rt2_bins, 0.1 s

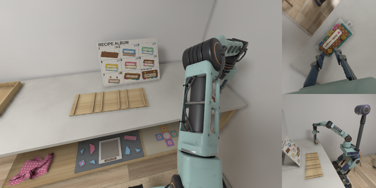R 534 -366 64, 2 0 -100, 43 90 1, 42. Base. Camera 3 126 579, 73 -7 -68, -10 -99 0

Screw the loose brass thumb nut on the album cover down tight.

0 123 131 141 118 115 128 146 128 128 128
